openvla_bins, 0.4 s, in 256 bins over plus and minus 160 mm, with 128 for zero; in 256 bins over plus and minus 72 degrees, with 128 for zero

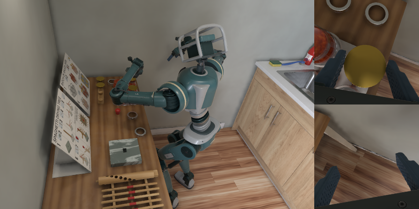R 124 -374 1854, -49 42 77, 66 -40 64, 88. L -189 -205 1720, -30 32 90, 92 -17 36, 63. Base. Camera 1082, 10 -78 -62

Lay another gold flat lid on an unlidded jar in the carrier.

128 128 128 128 128 128 203 127 137 136 128 128 128 141 128 128 128
